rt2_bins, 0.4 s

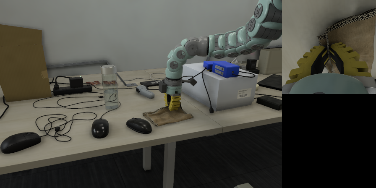R 538 152 28, 4 -1 -100, -99 16 -4, 2. Camera -242 732 437, 82 -46 -35, -49 -87 0

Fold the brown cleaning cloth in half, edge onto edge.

0 126 127 116 130 135 128 241
